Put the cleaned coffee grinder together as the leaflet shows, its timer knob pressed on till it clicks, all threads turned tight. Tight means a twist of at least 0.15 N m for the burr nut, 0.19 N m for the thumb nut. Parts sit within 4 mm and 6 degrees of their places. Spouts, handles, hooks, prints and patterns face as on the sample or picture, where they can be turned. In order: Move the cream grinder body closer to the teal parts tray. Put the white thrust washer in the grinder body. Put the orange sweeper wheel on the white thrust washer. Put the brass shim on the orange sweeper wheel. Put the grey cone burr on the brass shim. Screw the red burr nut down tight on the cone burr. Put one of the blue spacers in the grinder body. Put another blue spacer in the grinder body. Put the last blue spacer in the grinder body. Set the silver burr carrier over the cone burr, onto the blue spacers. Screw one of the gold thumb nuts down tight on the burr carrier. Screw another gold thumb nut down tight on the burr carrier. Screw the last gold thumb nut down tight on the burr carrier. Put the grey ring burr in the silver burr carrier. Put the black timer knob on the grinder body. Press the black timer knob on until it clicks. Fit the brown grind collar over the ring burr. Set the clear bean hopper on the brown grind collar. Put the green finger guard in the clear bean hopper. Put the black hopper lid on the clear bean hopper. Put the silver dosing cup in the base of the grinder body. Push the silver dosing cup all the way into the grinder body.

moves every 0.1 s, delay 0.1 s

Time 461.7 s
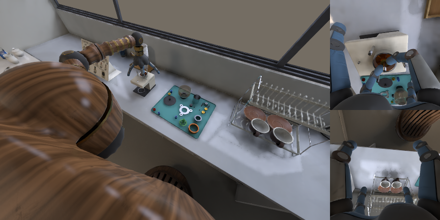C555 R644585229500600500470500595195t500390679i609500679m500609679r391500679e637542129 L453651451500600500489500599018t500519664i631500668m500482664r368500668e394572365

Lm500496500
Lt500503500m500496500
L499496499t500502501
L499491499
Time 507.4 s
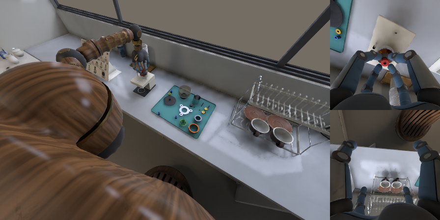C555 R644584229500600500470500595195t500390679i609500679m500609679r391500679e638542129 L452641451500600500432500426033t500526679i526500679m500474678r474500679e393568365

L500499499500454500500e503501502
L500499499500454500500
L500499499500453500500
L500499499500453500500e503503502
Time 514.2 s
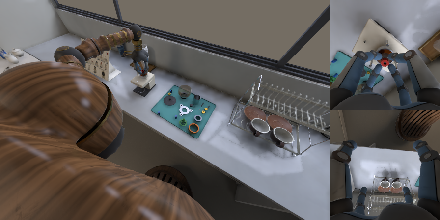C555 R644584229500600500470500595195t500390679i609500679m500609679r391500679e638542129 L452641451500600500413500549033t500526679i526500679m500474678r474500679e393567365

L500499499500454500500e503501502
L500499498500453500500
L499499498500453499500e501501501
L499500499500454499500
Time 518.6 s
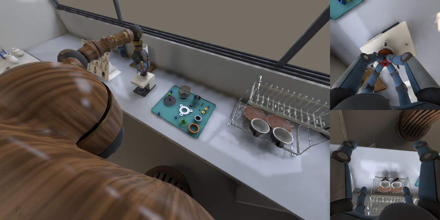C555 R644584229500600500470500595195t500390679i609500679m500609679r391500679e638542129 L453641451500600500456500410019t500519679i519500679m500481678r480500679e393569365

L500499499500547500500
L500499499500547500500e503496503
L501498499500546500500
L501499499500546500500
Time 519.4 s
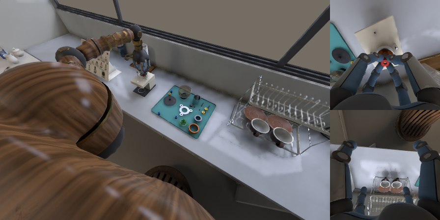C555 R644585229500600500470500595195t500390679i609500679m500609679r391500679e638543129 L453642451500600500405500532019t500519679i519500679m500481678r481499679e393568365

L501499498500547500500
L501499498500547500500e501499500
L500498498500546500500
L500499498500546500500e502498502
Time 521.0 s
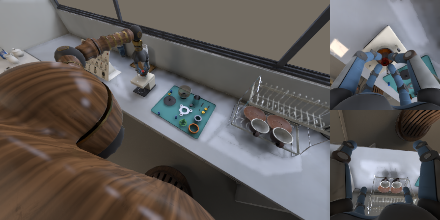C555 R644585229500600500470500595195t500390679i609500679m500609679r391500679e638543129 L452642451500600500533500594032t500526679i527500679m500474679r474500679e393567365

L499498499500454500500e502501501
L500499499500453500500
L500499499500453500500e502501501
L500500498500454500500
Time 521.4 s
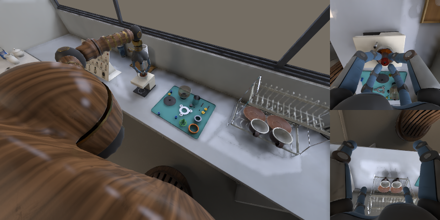C555 R644586229500600500470500595195t500390679i609500679m500609679r391500679e638544129 L453643451500600500463500593033t500526679i527500679m500474679r474500679e393568365

L500498499500454500500e503500503
L500499499500454500500
L500499499500454500500e502502501
L500498499500453500500
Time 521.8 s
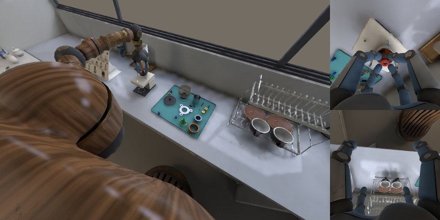C555 R644584229500600500470500595195t500390679i609500679m500609679r391500679e638542129 L453641451500600500411500546033t500526679i527500679m500474679r474500679e393567365

L500499499500453500500e503501502
L500500499500454500500
L499499499500454500500e501501500
L499499498500454500500
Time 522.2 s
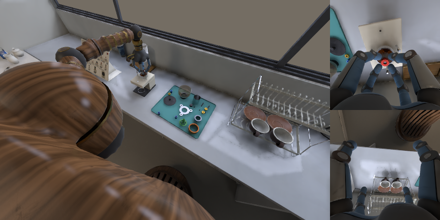C555 R644585229500600500470500595195t500390679i609500679m500609679r391500679e638543129 L453642451500600500403500476033t500526679i527500679m500474679r474500679e393568365

L500499499500454500500e502502501
L500499499500454500500
L499499499500453500500t500497500i496500500m500503500r504500500e502502501
L499499499500453500500t500495500i495500500m500505500r505500500
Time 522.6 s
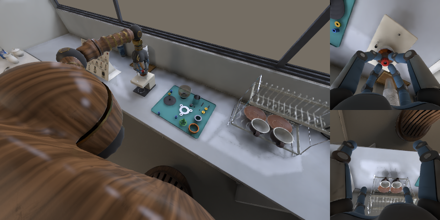C555 R644584229500600500470500595195t500390679i609500679m500609679r391500679e638542129 L453642451500600500443500418032t500526679i526500679m500474679r474500679e393569365

L500499499500456500500i495500500m500505500r505500500e502501501
L500499498500472499500t500495500i494500500m500505500r506500500
L500498499501490500500t500495500i494500500m500505500r506500500
Lt500501500i497500499m500501499r501501499
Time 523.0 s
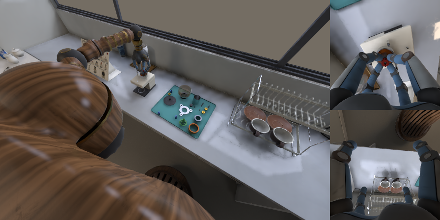C555 R644584229500600500470500595195t500390679i609500679m500609679r391500679e638543129 L452642451500600500492500400022t500521679i521500680m501479680r479499680e393569365

Lt500494496i490500494m499510494r510501494
L500500499500503500500t500487492i481500488m499519489r520501488
L499499499500518500500t500482490i475500484m499525485r527500484
L499498498500536500500
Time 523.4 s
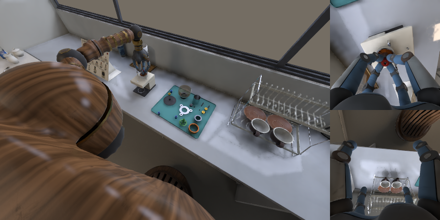C555 R644584229500600500470500595195t500390679i609500679m500609679r391500679e638543129 L453642451500600500487500401019t500520678i519499678m500481678r480500679e393570365

L499498498500544500500i476501485e501497501
L499498499500546500500t500484491i476503486m502523486
L499498499500546500500e503496503
L499498499500546500500
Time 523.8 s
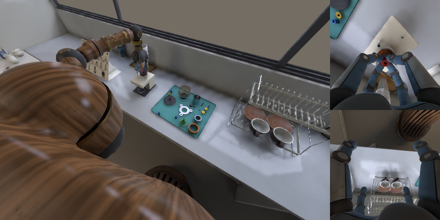C555 R644584229500600500470500595195t500390679i609500679m500609679r391500679e638543129 L452642451500600500428500431018t500519678i518498678m499482678r481501679e393569365

L500498499500546500500i476503485r525497485e502498501
L500498499500546500500
L499498499500546500500e502496502
L499498499500545500500
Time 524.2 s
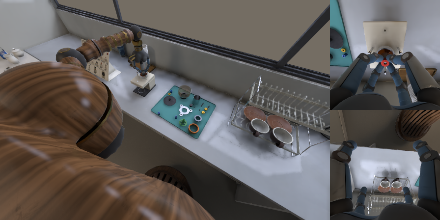C555 R644585229500600500470500595195t500390679i609500679m500609679r391500679e638543129 L453643451500600500400500495018t500519678i519499678m499481678r481501679e393568365

L500498499501541500500i476504485m503524486r525497485
L500498499501536500500e502496502
L499498499500533500500
L499498499500532500500
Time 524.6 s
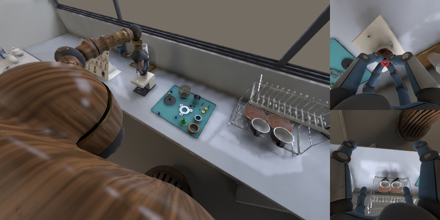C555 R644584229500600500470500595195t500390679i609500679m500609679r391500679e638542129 L453642451500600500415500553018t500519678i519499678m499481678r481501679e393567365

L500498499501532500500
L500498499501532500500i476506485m505524485r525494484e502496502
L500498499500532500500
L500498499500533500500i476510485m508524485r524491485
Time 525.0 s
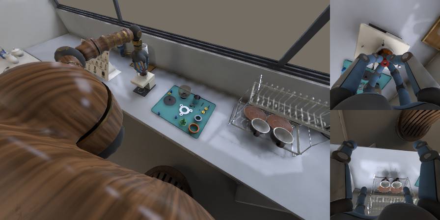C555 R644584229500600500470500595195t500390679i609500679m500609679r391500679e638543129 L452642451500600500450500586018t500519678i518496678m496481678r481503678e393567365

L500498499500533500500
L499498499500531500500i476512485m510524486r524489485e501498500
L499498499501520500500
L499498499501508500500i475517484m514522486r522487486
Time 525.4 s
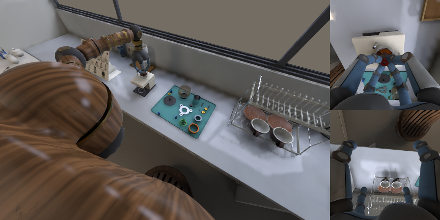C555 R644585229500600500470500595195t500390679i609500679m500609679r391500679e637543129 L453643451500600500493500600017t500519678i519493678m494483678r483501678e393567365

Li475519484m515521486r521493486
hold
L500499499500500500500t499484490i475520484m516521487r521493487
hold
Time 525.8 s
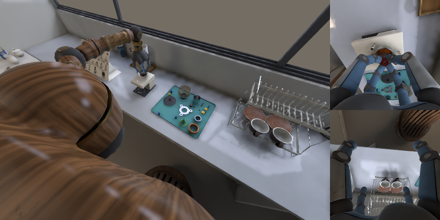C555 R644585229500600500470500595195t500390679i609500679m500609679r391500679e638543129 L453643451500600500496500600017t500520678i519493678m495483678r483499678e393567365

Lt499483490m517520487r520492488
hold
L499499500t499484491i475514485m512519488r518496490
Lt500493496i489504494m501509495r509497495
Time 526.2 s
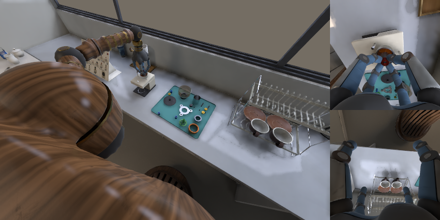C555 R644585230500600500470500595195t500390679i609500679m500609679r391500679e638543129 L453643451500600500496500600018t500520678i519494678m503482678r482499678e393567365

Lt500500499i500499500m493501500r501500500
Lt500501500i501500500m496500500r500500499
Lt500502500i502501500m496500499r499500499
Lt500502500i502502500m496499499r499499499
Lt500504500i504502500m496498499r497499500
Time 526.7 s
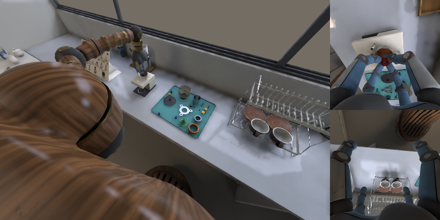C555 R644585230500600500470500595195t500390679i609500679m500609679r391500679e638543129 L453643451500600500496500600023t500522678i521492679m498480679r480500678e393567365

Lt500504500i507505500m500493499r493500500
Li506506500m503493500r494501501
Li503505500m504495501
Lt500501500
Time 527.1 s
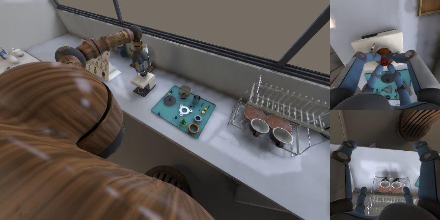C555 R644585229500600500470500595195t500390679i609500679m500609679r391500679e638543129 L453643451500600500496500600033t500526678i527498679m498473678r474500678e393567365

L499495498r499500500
L499490498
L500483496r499500500
L504478493m500501500r501500500
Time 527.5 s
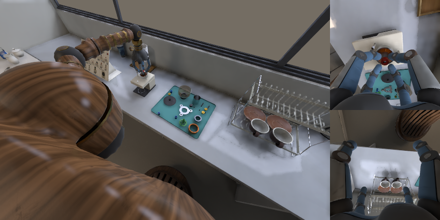C555 R644585229500600500470500595195t500390679i609500679m500609679r391500679e638543129 L453640451500600500496500600035t500527678i527499679m500472679r473500679e392566365

L512478483t500496500i496501500m500505500r504500500
L521481471e496488498
L528489464500501500500t500496500i495500500m500505500r505500500e496491497
L530499461t500501500i499500500m500501499r501500500e497498498
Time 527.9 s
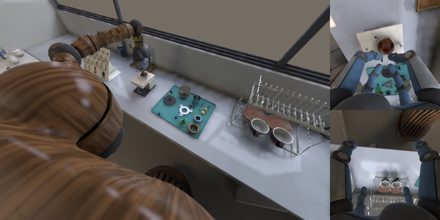C555 R644585229500600500470500595195t500390679i609500679m500609679r391500679e638543129 L459632442500600501497499600028t500524678i524500679m500476679r476500679e390561363

L530509460t500496498i493500497m500507497r507500497
L530513460t500497500i497500500m500502500r502500500
L530515460t500497499i494500498m500506498r506500498
L529515461t500493497i488500494m500512494r512500494e506509504
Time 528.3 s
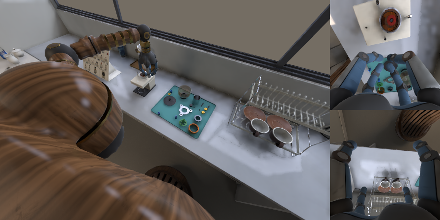C555 R644585230500600500470500595195t500390679i609500679m500609679r391500679e638543129 L473636425500600501497499600020t500521678i520500678m500480678r481500678e389565362

L529515461499501500500t500502501i502500501m500498501r498500501e507507505
L530514460t500498499i498500499m500502499r502500499e510508507
L530515460t500504503i507500504m500493504r493500504e510510507
L529514462t500501501i501500501m500499501r499500501
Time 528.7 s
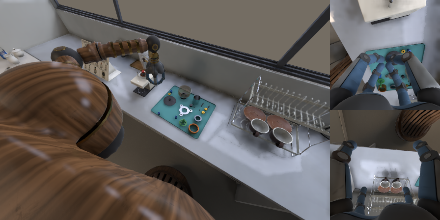C555 R644585229500600500470500595195t500390679i609500679m500609679r391500679e638543129 L486642407499600501498499600014t500518677i516500676m500484676r485500676e392568365

L529515461i505500502m500495502r495500502
L529515461i503500501m500497501
L529514461t500500501i502500501e519511511
L529515461e523511512
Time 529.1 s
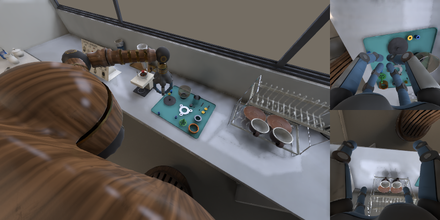C555 R644585230500600500470500595195t500390679i609500679m500609679r391500679e638543129 L500649390500600501498499600020t500520678i520500678m500480678r480500678e399573369

L529516461499501500500e524514512
L528517462e526515512
L527520463500501499500
L526523465
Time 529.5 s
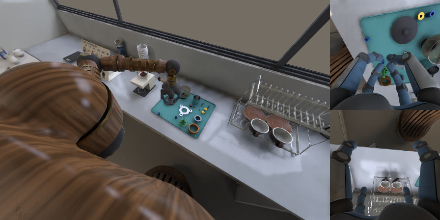C555 R644585230500600500470500595195t500390679i609500679m500609679r391500679e637543129 L513657374499600500499500600021t500520679i520500679m500480678r479500678e410580374

L521525471
L514526479
L507520488
L502512495
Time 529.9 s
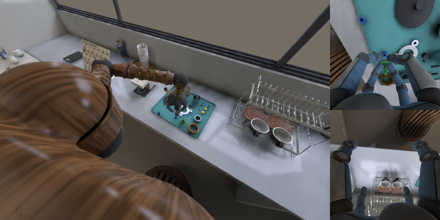C555 R643585229500600500470500595195t500390679i609500679m500609679r391500679e637543129 L521669362500600500499500600021t500520679i520500679m500480678r479500678e419588376

L500506499
L499502500
hold
hold
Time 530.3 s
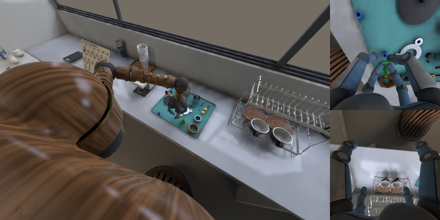C555 R643585229500600500470500595195t500390679i609500679m500609679r391500679e637543129 L522671362500600500499500600021t500520679i520500679m500480678r479500678e419590375

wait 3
L498499500
hold
hold
L499505500
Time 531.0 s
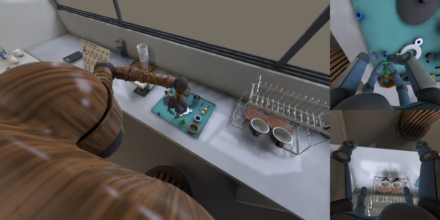C555 R643585229500600500470500595195t500390679i609500679m500609679r391500679e637543129 L522671362500600500499500600021t500520679i520500679m500480678r479500678e419590375

L499511500
L499516500
L498519499
L498516499
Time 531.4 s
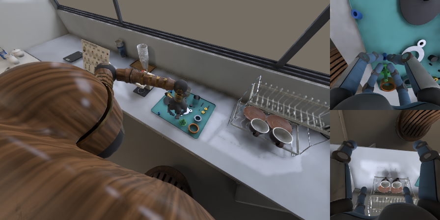C555 R643585229500600500470500595195t500390679i609500679m500609679r391500679e637543129 L521678362500600500499500600021t500520679i520500679m500480678r479500678e419593374

L499511500
L499508500
L499506499
L499503499
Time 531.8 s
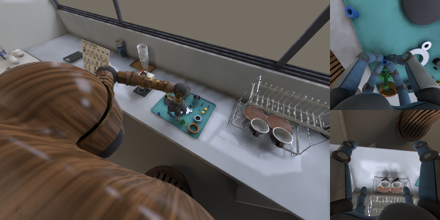C555 R643585229500600500470500595195t500390679i609500679m500609679r391500679e637543129 L521682362500600500499500600021t500520679i520500679m500480678r479500678e419595374

hold
hold
Lt500494499i495500500m500504500r504500500
hold
Lt500495500i495500500m500504500r504500500
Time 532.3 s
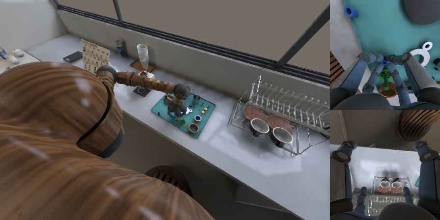C555 R643585229500600500470500595195t500390679i609500679m500609679r391500679e637543129 L521682362500600500499500600015t500516679i518500679m500481679r482500679e419596373

Lt500501500i499500500m501500500r505500500
Lt500498499i497500498m500503498r503500499
Lt500494496i491500495m500509495r508500495
Lt500492496i488500494m500511494r509500494
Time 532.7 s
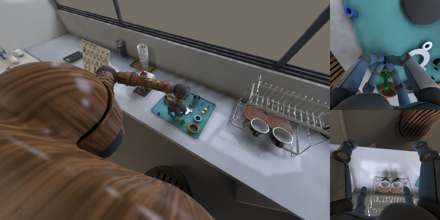C555 R643585229500600500470500595195t500390679i609500679m500609679r391500679e637543129 L521682362500600500499500600013t500515679i517500679m500482678r484500679e419596373

hold
hold
hold
L499498500
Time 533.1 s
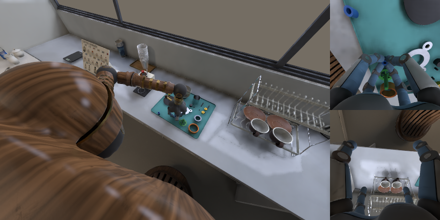C555 R643585229500600500470500595195t500390679i609500679m500609679r391500679e637543129 L521682362500600500499500600012t500515678i516500679m500483678r484500678e419596373

L499495500
L499491500
L499488500
L499486499
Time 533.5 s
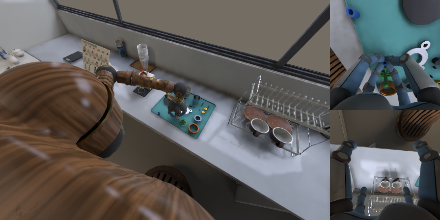C555 R643585229500600500470500595195t500390679i609500679m500609679r391500679e637543129 L522679362500600500499500600012t500515678i516500679m500483678r484500678e419594374

L499486499
L499490500
Li490499494m499509495r508501495
hold
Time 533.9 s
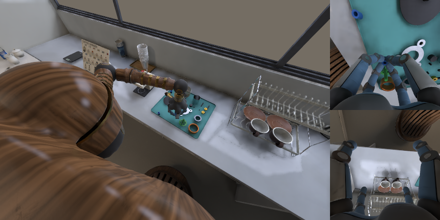C555 R643585229500600500470500595195t500390679i609500679m500609679r391500679e637543129 L522675362500600501499499600012t500515678i516500679m500483678r484500678e419592375

hold
hold
L495496505
L490492512e492489500
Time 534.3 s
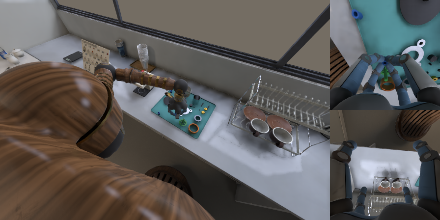C555 R643585229500600500470500595195t500390679i609500679m500609679r391500679e637543129 L521674363500600501499499600012t500515678i516500678m500483678r484500678e418591374

L484488523500499500500
L479484532500498500500
L476481537499497500500
L474479540500496500500
